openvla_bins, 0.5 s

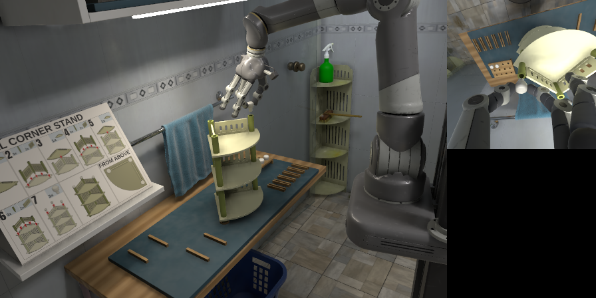R 96 -171 1290, -6 79 60, -79 33 -51, 20, tips 0 -23 176, 30 94 176, 0 20 178, -30 100 175. Base. Camera 802, -9 -90 -42

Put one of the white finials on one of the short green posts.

128 132 130 128 128 128 8 128 128 128 128 128 128 128 128 128 128 128 128 128 128 128
